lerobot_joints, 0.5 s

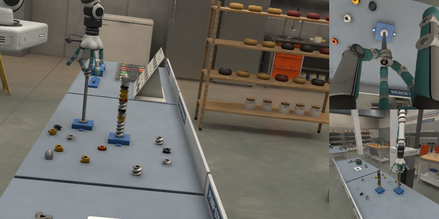R joints -51 26 126 0 28 -5, 321 324 271, 0 0 -100, 55 83 0, 29, tips 0 -26 146, 100 -32 140, 13 17 147, -12 16 146, -89 -29 145. Torso joints 893. Base. Camera 823 -1738 677, -7 97 -25, 99 10 13
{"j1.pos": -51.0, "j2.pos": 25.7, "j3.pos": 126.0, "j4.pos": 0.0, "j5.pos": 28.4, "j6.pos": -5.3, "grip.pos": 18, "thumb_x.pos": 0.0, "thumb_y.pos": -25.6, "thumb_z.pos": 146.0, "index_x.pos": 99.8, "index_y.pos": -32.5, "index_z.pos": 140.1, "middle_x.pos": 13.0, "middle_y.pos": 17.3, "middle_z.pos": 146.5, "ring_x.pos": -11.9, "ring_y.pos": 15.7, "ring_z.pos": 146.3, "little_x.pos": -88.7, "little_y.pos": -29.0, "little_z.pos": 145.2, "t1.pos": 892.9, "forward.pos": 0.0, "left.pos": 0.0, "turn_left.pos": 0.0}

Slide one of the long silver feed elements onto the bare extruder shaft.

{"j1.pos": -41.9, "j2.pos": 26.9, "j3.pos": 127.4, "j4.pos": 32.2, "j5.pos": 28.8, "j6.pos": -43.3, "grip.pos": 9, "thumb_x.pos": 0.0, "thumb_y.pos": -17.6, "thumb_z.pos": 142.3, "index_x.pos": 99.8, "index_y.pos": -32.4, "index_z.pos": 140.3, "middle_x.pos": 9.5, "middle_y.pos": 9.7, "middle_z.pos": 143.1, "ring_x.pos": -9.8, "ring_y.pos": 10.8, "ring_z.pos": 144.1, "little_x.pos": -89.4, "little_y.pos": -29.0, "little_z.pos": 145.3, "t1.pos": 892.9, "forward.pos": -0.1, "left.pos": -0.3, "turn_left.pos": 0.0}
